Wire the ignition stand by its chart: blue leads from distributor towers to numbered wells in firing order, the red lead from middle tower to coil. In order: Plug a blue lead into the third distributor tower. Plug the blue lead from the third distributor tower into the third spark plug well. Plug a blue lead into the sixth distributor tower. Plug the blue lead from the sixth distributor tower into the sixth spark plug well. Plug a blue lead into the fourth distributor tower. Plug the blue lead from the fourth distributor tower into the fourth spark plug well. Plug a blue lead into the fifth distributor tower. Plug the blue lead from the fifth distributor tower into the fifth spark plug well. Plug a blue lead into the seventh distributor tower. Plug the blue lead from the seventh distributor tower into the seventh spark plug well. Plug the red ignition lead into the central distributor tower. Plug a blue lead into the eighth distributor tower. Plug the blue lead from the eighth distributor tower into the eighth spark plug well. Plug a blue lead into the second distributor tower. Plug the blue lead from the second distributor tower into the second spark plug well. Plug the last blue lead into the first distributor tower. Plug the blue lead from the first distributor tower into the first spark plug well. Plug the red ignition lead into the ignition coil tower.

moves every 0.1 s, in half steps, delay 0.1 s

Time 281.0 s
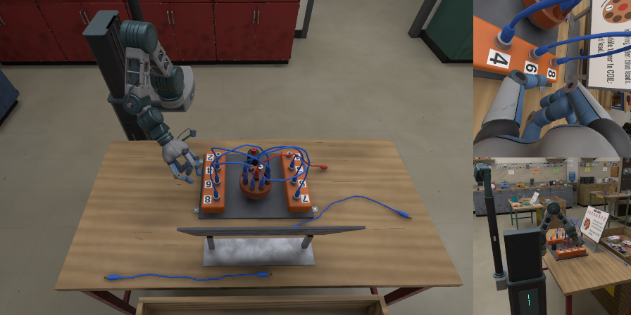C551 R458713399555568451446484417027t500474658i485500629m500520657r523500597e419613471

R499494516549550481500
R496494516549552481500
R496492516546554481500
R499492518546554481500
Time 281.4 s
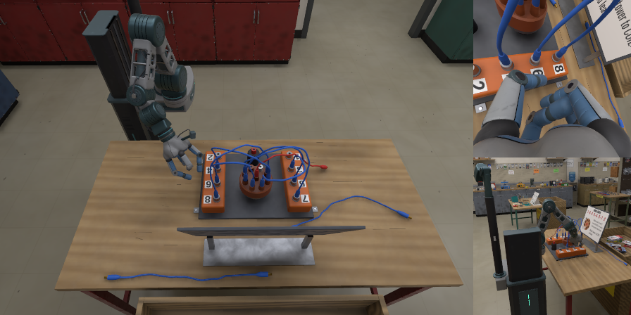C551 R457712403548577458420519444027t500474658i485500629m500520657r523500597e425611477

R497492520545554483500
R496492524545554483500
R496490530544554484500
R492488540539550485500
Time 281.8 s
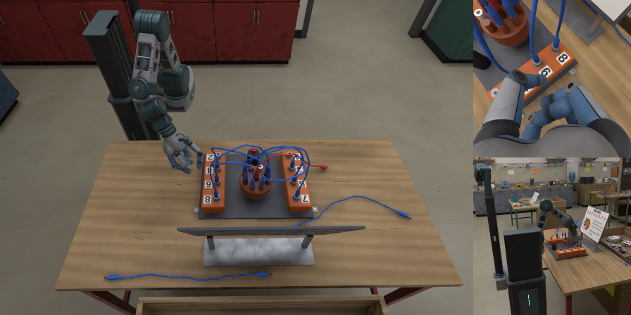C551 R457710408544583466410543489027t500474658i485500629m500520657r523500597e429609482

R491486544535544487500
R493490533521526493500
hold
hold
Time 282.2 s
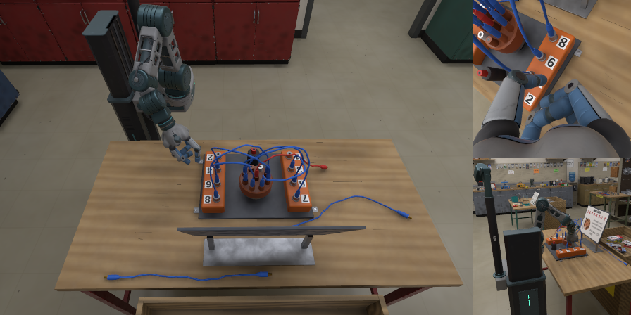C551 R455708415542586471415549521027t500474658i485500629m500520657r523500597e431608488

R501502499500500500500
R500500500
B501500498
B503500491
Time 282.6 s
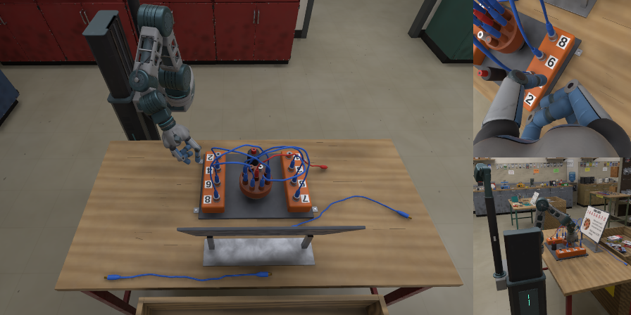C551 R455708415542586471415549521027t500474658i485500629m500520657r523500597e431608488

B507500481
B512500470
R499500499 B516499462
B519499454
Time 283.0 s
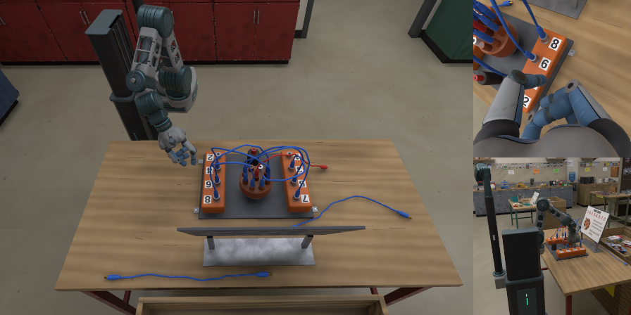C551 R451708411540586468417549526027t500474658i485500629m500520657r523500597e431608487

B522499447
B525499440
B527498433
R499500499 B529498428
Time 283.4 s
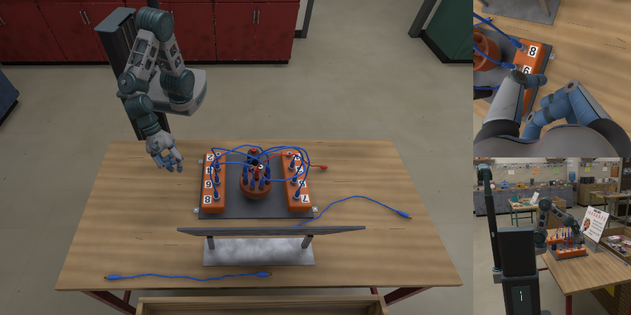C551 R438708404534586462422549540027t500474658i485500629m500520657r523500597e432608481

B531498425
B532498423
B532497421
B533497420
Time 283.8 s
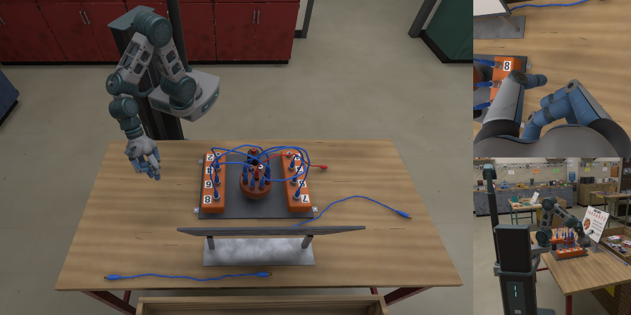C551 R419708397524586455434549557027t500474658i485500629m500520657r523500597e431608474

B532497423
B531498426
B530498429
B528498432
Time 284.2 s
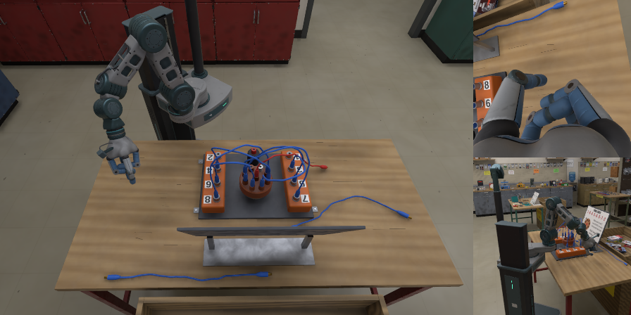C551 R399708394513586451449549571027t500474658i485500629m500520657r523500597e428608467

B525498437
B523498445
B520499453
R503500500 B516499462
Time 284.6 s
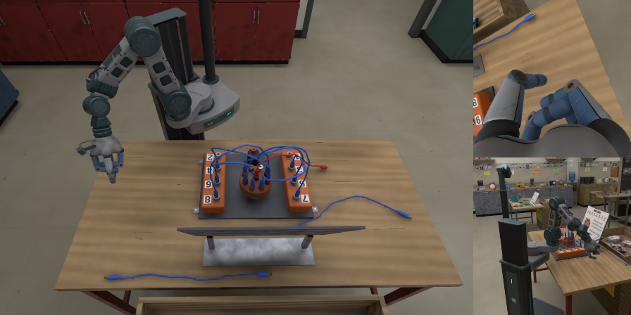C551 R383708396504586449464549579027t500474658i485500629m500520657r523500597e425608461

B512499469
R500500500e494500506 B509499477
B505499487
R500500500
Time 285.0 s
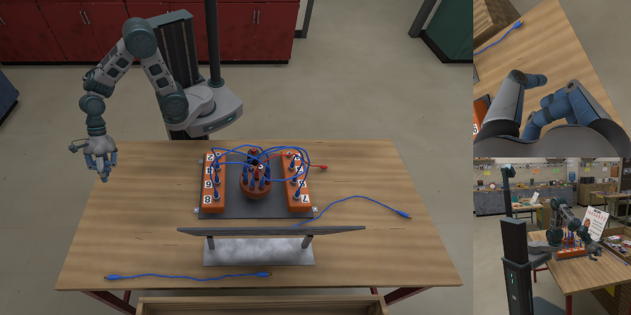C551 R376708397499586449470549582027t500474658i485500629m500520657r523500597e423608459

hold
hold
hold
R505512463501502501500 B500500500
R512522425504504504500
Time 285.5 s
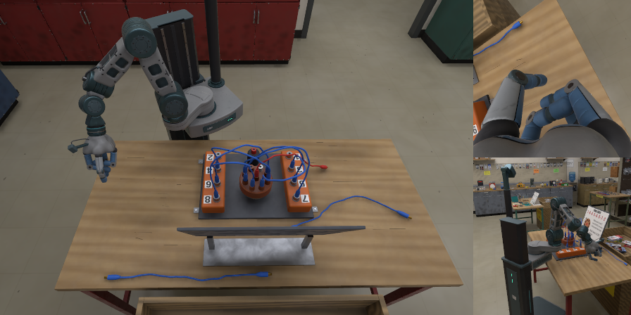C551 R376708397499586449470549582027t500474658i485500629m500520657r523500597e423608459

R519530398511506508500
R520530394519512513500
R522530392524516515500
R526530391528518517500
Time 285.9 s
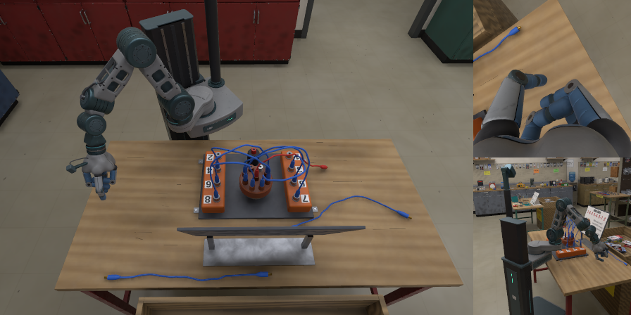C551 R378714379493590456473541587027t500474658i485500629m500520657r523500597e423611446

R527530392531518519500
R530530392529518522500
R534532394520516528500
R539534395512514537500
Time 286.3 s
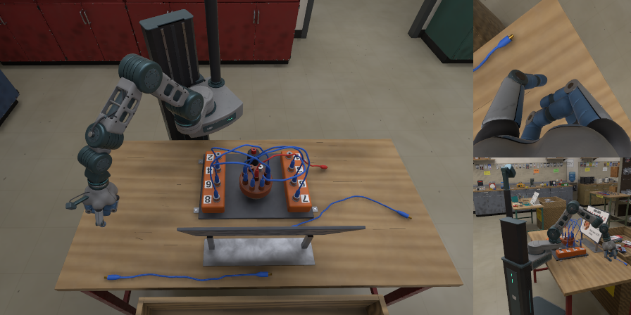C551 R382720358479595478481518596027t500474658i485500629m500520657r523500597e429620424

R540534399502510544500
R543536402496506547500
R543536405493504544500
R543536410493502535500
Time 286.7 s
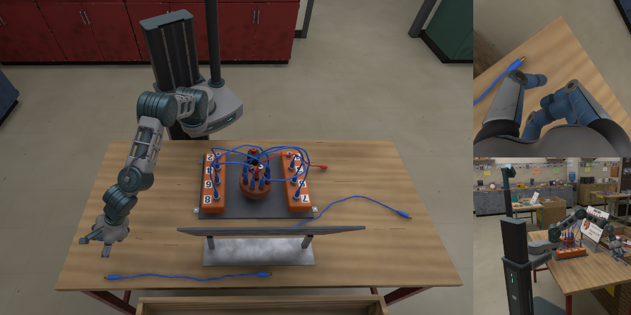C551 R388727339456589485485509598027t500474658i485500629m500520657r523500597e443637404

R533528435496500521500
R521518462497500511500
R512512473
R512510470499500504500
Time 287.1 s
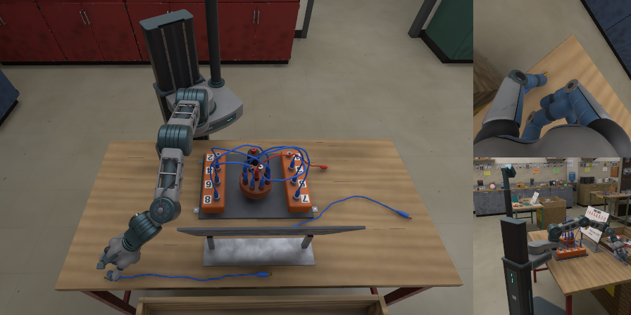C551 R395733323439578484485508598027t500474658i485500629m500520657r523500597e453658394

R511510477
R506508491
hold
R500500500
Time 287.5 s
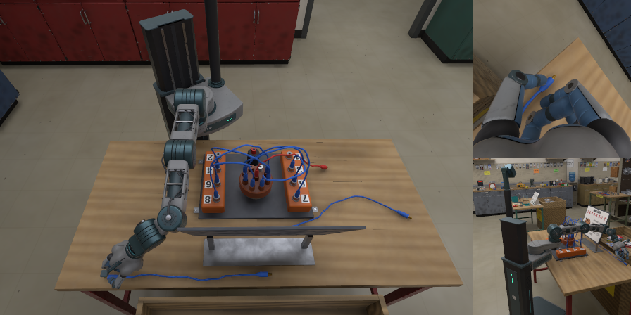C551 R397735318438577483484509598027t500474658i485500629m500520657r523500597e454672392

hold
hold
Rm500496500
hold
hold
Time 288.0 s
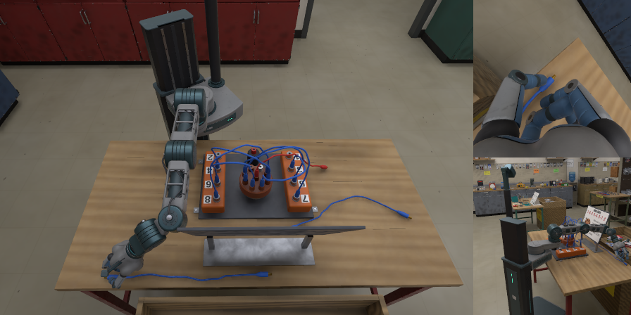C551 R397735318438576483484509598027t500474658i485500629m500520657r523500597e454672392

hold
hold
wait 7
R499500501 B501500500
B502500500
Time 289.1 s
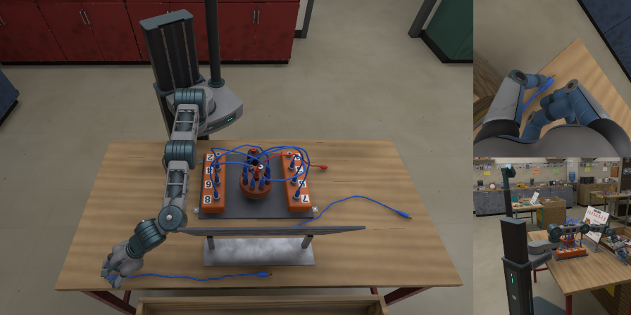C551 R397735318438576483484509598023t500474658i485500629m500516657r523500597e454672392

R497500503 B502500500
R497500506e509470503 B502500500
R497498506e517480505 B503500500
R500498503e511490506 B503500500
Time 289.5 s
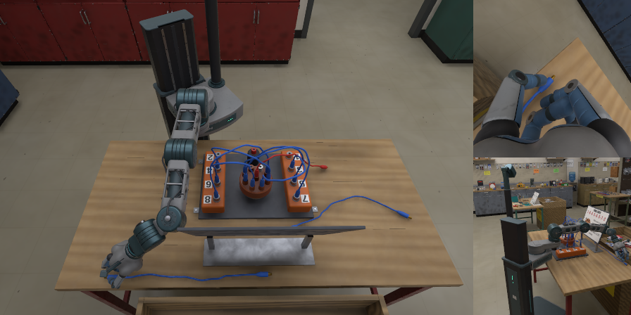C551 R396735319438576484485508598023t500474658i485500629m500516657r523500597e455670391

R497500503 B503500501
R493498507 B503500501
R496500507 B504500500
R500500506 B504500500
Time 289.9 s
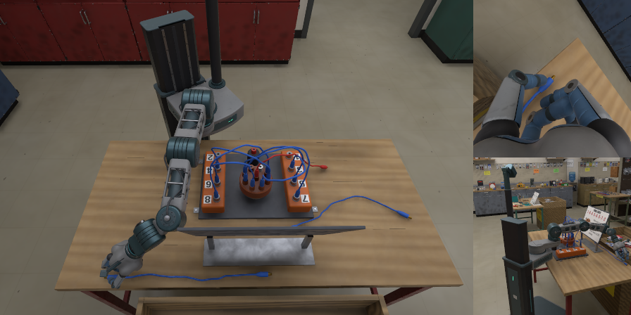C551 R397735319438577484485509598023t500474658i485500629m500516657r523500597e457667391

R494500506 B504500500
R494500509 B504500500
R494500509 B504500500
R497500506 B504500500
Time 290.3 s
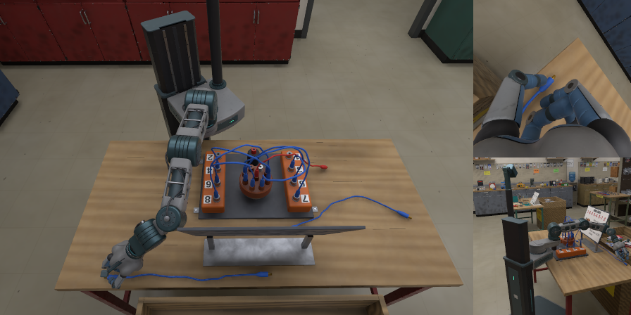C551 R397735319438576484485509598023t500474658i485500629m500516657r523500597e459665390

R496498507 B504500500
R494500509 B504500500
R496500507 B504500500
R496500507 B504500500
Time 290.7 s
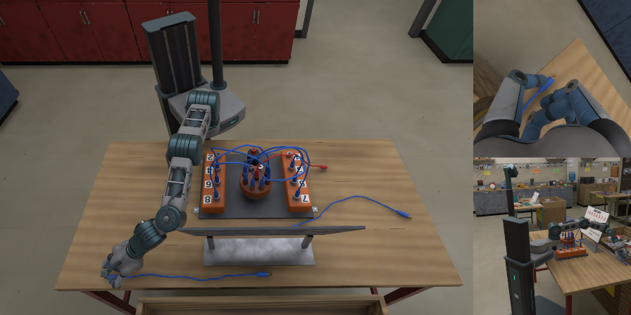C551 R397735319438576483484509598023t500474658i485500629m500516657r523500597e460663389

R494500506 B504500500
R496500507 B504500500
R497498506 B504500500
R496498507 B503500500
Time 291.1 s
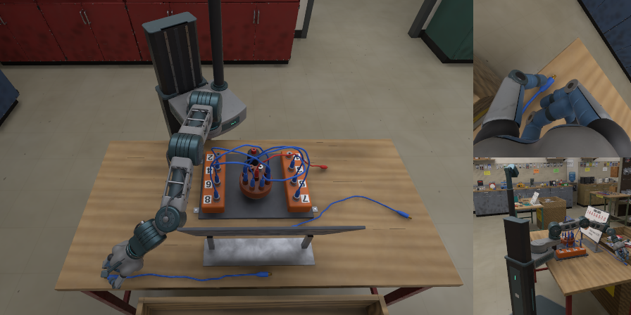C551 R397735318438576483484509598023t500474658i485500629m500516657r523500597e461661389

R494500506 B503500500
R496500504 B503500500
R499500504
R499500504 B502500500
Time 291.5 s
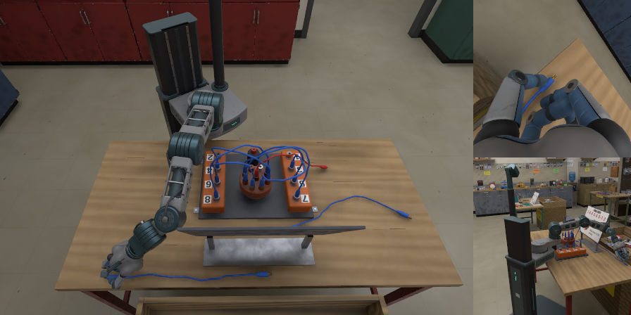C551 R397735318438576483484509598023t500474658i485500629m500516657r523500597e461660388

hold
R499500501 B502500500
hold
hold
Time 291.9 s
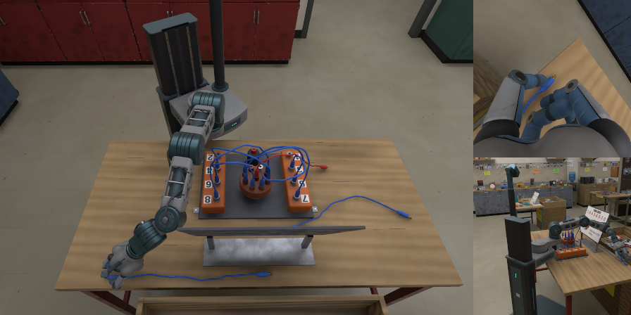C551 R397735318438577483484508598023t500474658i485500629m500516657r523500597e462659388

R499500501
hold
hold
hold
R499508499500510500500
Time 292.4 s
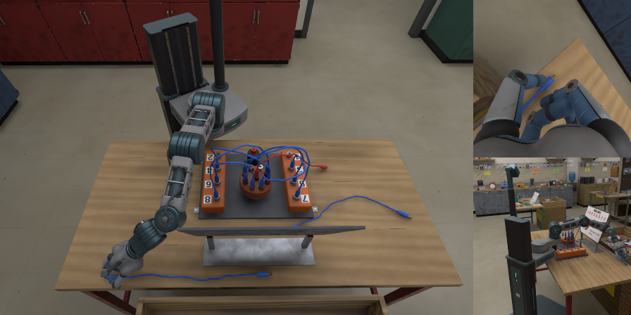C551 R397735318438576483484509598023t500474658i485500629m500516657r523500597e462659388

R496514493500520503500
R497520494500524503500
R497522500500516500500
R493524504
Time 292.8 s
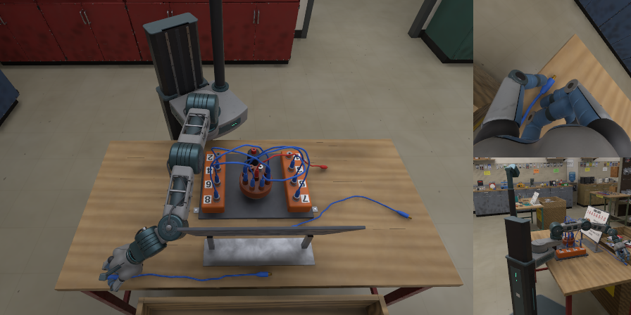C551 R396737318435576490495509600023t500474658i485500629m500516657r523500597e459670384

R487526504
R486530503
R489524500
R497516500
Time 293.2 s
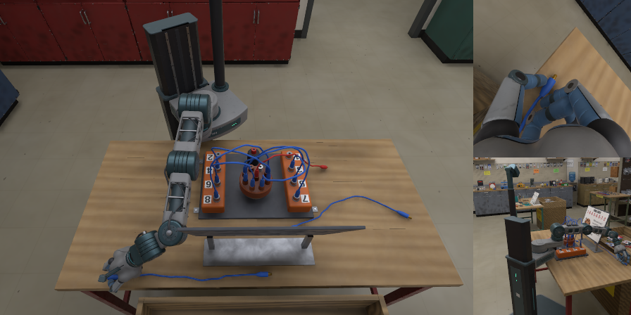C551 R394743319436576492498509600023t500474658i485500629m500516657r523500597e456677384

hold
Rm500501502
Rm500502503
hold
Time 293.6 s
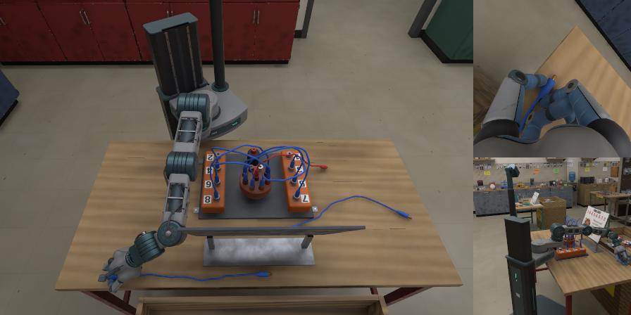C551 R394744319435576492498509600022t500474658i485500629m500515657r523500597e455678384

Rm500504503
R500510497t500504500
Rt500514499m500502500
Rt500515498m500484492
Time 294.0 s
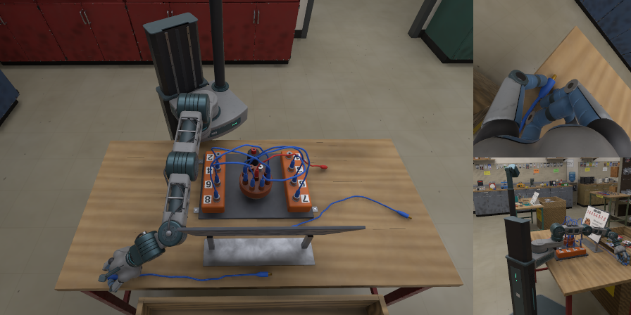C551 R394743319435576492498509600020t500476658i485500629m500514658r523500597e455678384

Rt500515498
Rt500517494m500485492
Rt500519493
Rm500485492
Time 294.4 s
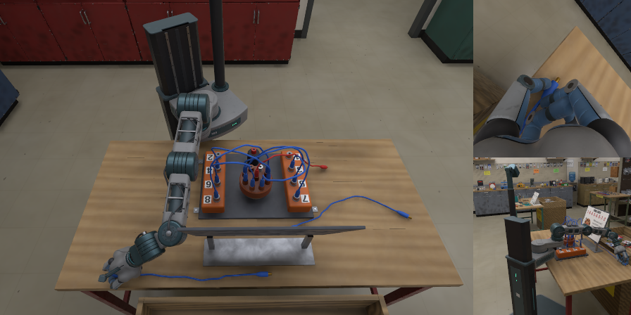C551 R394744319435576492498509600010t500485659i485500629m500513657r523500597e455678384

Rt500516493m500483491
Rt500515493
Rm500482490
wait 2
R499498501
R496482501e509492503
R483452503e510478501
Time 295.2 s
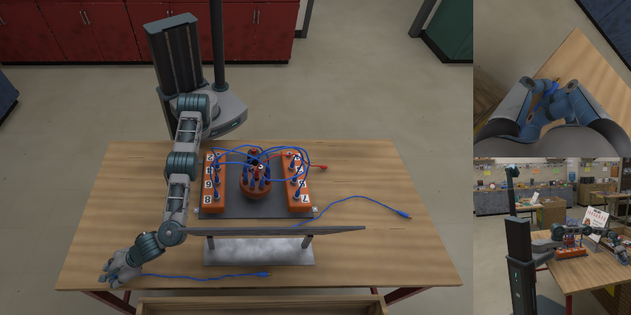C551 R394743318435576492498509600009t500487659i485500629m500516658r523500597e455678384

R473424505501496501500e506464503
R459408507504492501500
R455400506507488504500
R455396503510484507500
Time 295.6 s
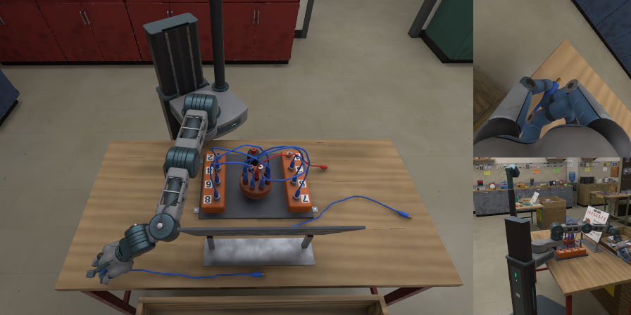C551 R390732319435576491496508600009t500488659i485500629m500516658r523500597e456671385

R459394499513478507500
R463396498518468510500
R470398496523462514500
R480400495527456515500
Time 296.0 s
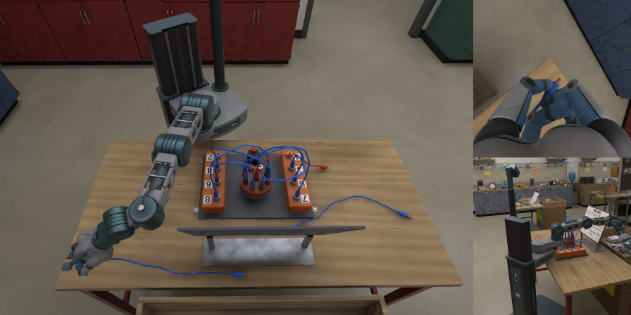C551 R379708319433573487478497598009t500488659i485500629m500516658r523500597e450658387

R483406495530452518500
R490412499534450522500
R504416501536448524500
R511420508538448524500
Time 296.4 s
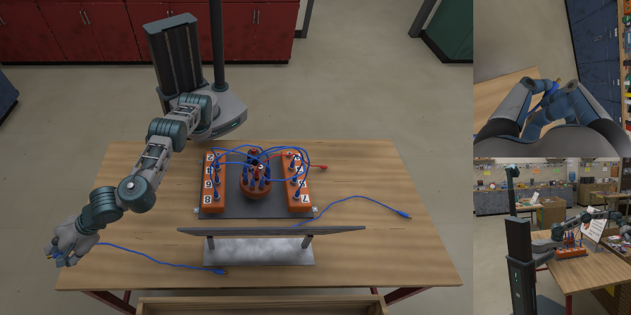C551 R376687318430568479449472581009t500488659i485500629m500516658r523500597e449645391

R516424521540448522500
R524428532541448521500
R529432542541450518500
R532434551541450515500
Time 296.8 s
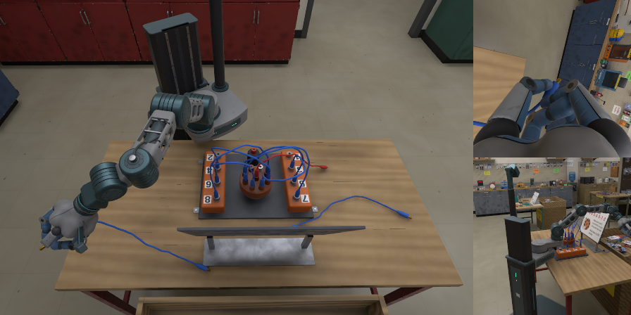C551 R379671322429564471431443545009t500488659i485500629m500516658r523500597e453629401

R530438561540450514500
R533442566540450511500
R535444573537450508500
R535448576535450504500
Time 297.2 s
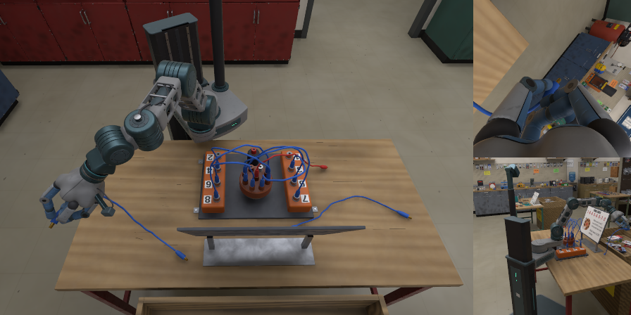C551 R386658333434566464430429500009t500488659i485500629m500516658r523500597e457615419

R532452582534450502500
R532454582531450503500
R533456583530450501500
R533458586528448500500
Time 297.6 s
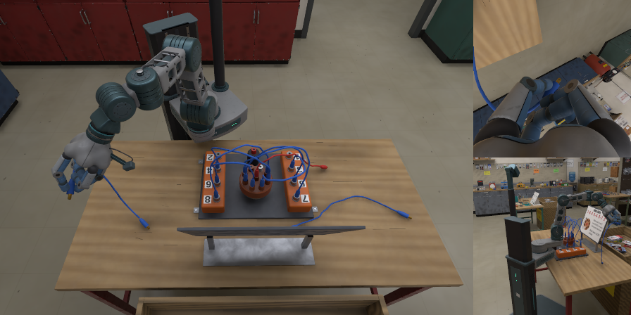C551 R394648350446573458440431458009t500488659i485500629m500516658r523500597e460608439

R532458587525448500500
R531460592521450498500
R533460592518452498500
R533460594516454498500
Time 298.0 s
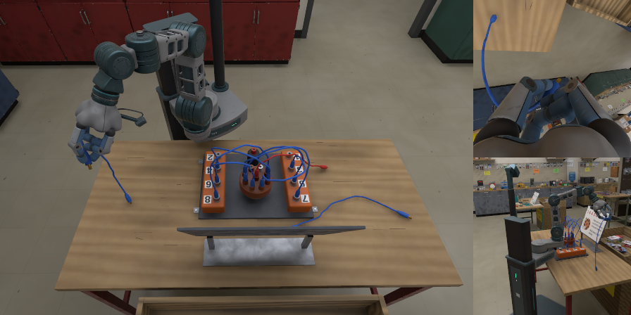C551 R403639368461580454463441428009t500488659i485500629m500516658r523500597e461607457

R535460596514456500500
R533462600511462500500
R536462600510468498500
R535464596507474499500
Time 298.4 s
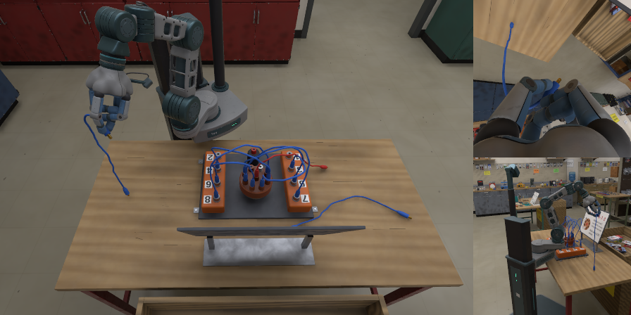C551 R411631388475584451489448415009t500488659i485500629m500516658r523500597e456611475

R532466587504482499500
R529470573503490497500
R523476556
R512486531503498497500
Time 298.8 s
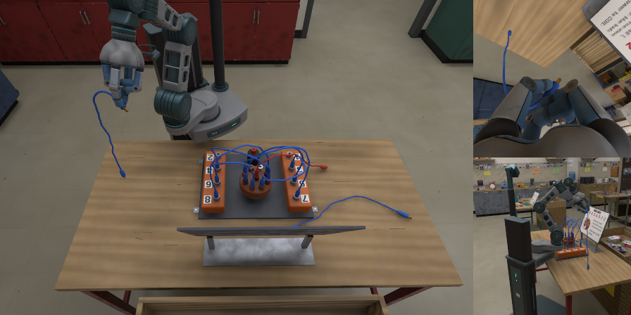C551 R418624406482585450502450413009t500488659i485500629m500516658r523500597e450616489

hold
R500498500
hold
hold
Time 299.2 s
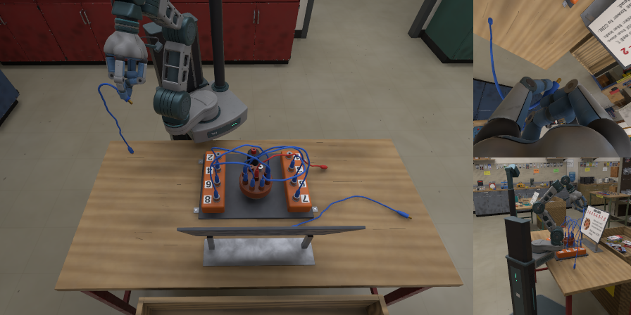C551 R420623410483586451502451413009t500488659i485500629m500516658r523500597e449617491

hold
hold
hold
hold
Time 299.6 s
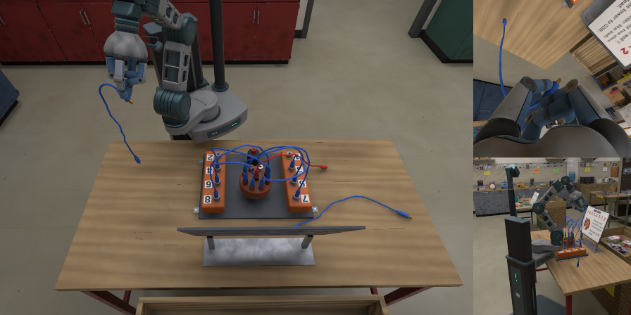C551 R420622410483586451502451413009t500488659i485500629m500516658r523500597e449617491

B498500504
B494500512
R499500501 B490500522
B485500532
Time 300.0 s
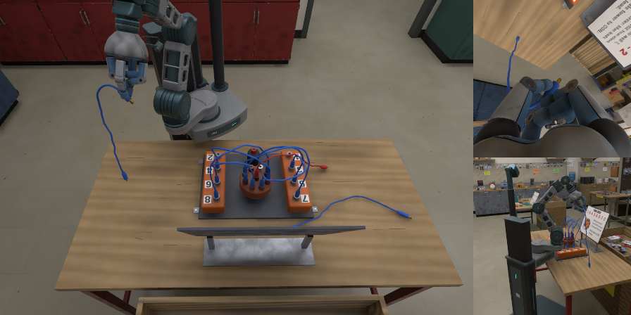C551 R421622410484586451503451413009t500488659i485500629m500516658r523500597e449617491

B481499541
B477499550
R501500501 B473499556
B469498562
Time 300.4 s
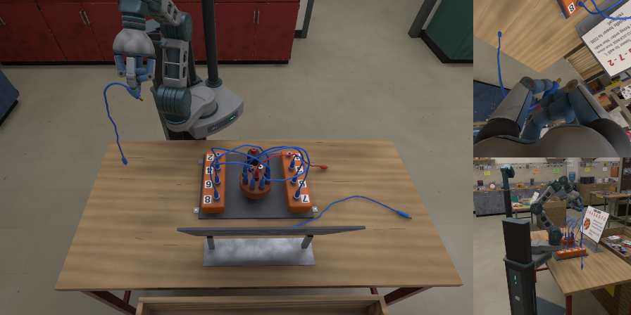C551 R428622414490586450513451414009t500488659i485500629m500516658r523500597e445617497

R500498500 B467498569
B465498573
R501500499 B463497575
B462497579
